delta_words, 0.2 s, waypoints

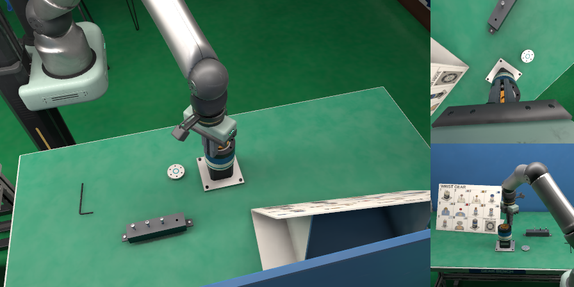R -21 681 505, 0 100 0, -81 0 58, 7. Camera 827, -1 79 61, 100 2 0

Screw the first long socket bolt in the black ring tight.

R right 5 near 2 ccw 41 open 5
